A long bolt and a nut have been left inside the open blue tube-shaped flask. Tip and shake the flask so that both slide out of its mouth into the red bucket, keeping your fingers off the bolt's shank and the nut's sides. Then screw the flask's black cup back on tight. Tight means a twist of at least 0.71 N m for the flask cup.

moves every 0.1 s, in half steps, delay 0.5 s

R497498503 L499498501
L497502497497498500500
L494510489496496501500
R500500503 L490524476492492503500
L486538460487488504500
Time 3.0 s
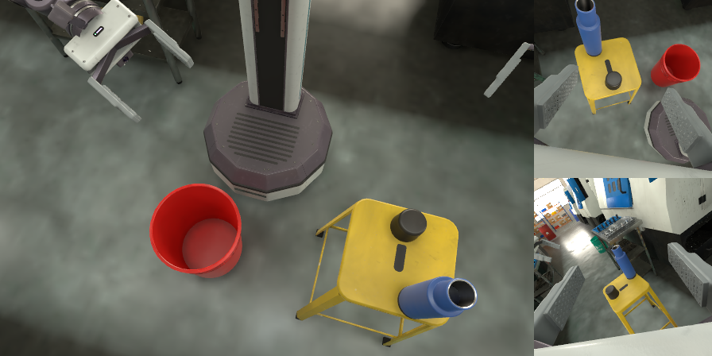C568 R455617332574513433432518429104e375638425 L596635330456575450428504569104e611529401

L477558443482482507500
L472574427476476510500
L462584419470472513500
L456584420468470513500
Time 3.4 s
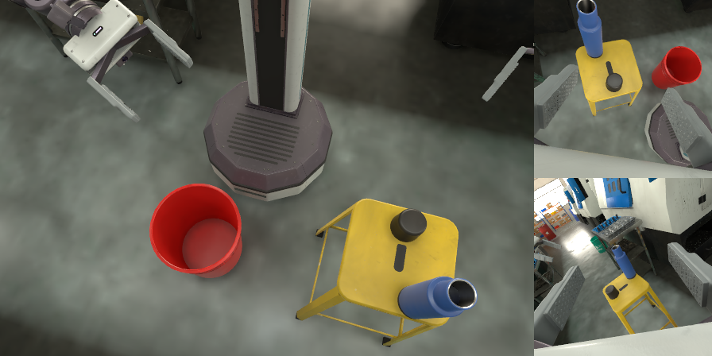C568 R455617332574513433432518429104e375638425 L595637327457573447426505567104e613532401

L453584425465466513500
L449586427462462513500
L452592429460460514500
L459592436459460516500
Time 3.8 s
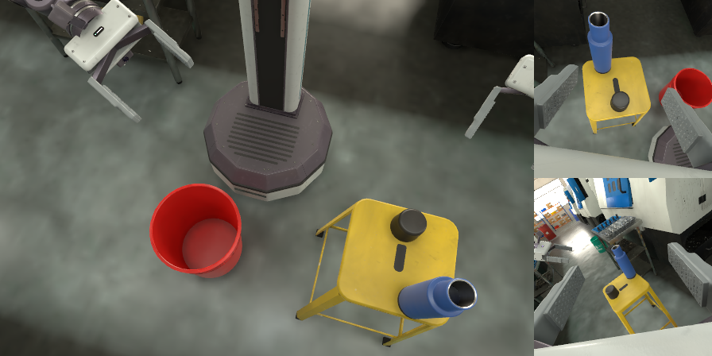C568 R455617332574513433432518429104e375638425 L590651314461562432417509555104e620552395

L469594444459460516500
L472596449458458517500
L479586459460462514500
L483576472468468513500
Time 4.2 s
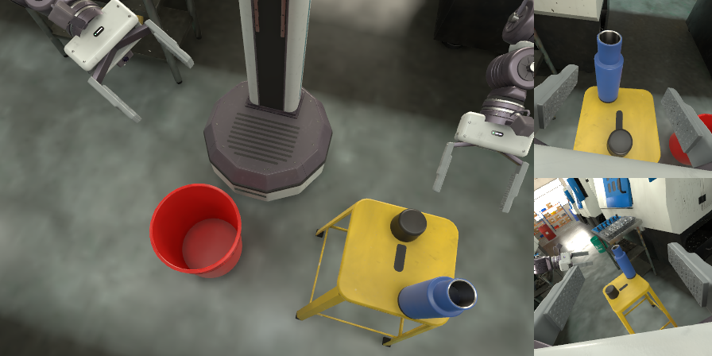C568 R455617332573513433432518429104e375638426 L581668298475540412406511532104e619586385

L490554482475474509500
L494538492483482506500
L497520497490488504500
L500508500496494501500
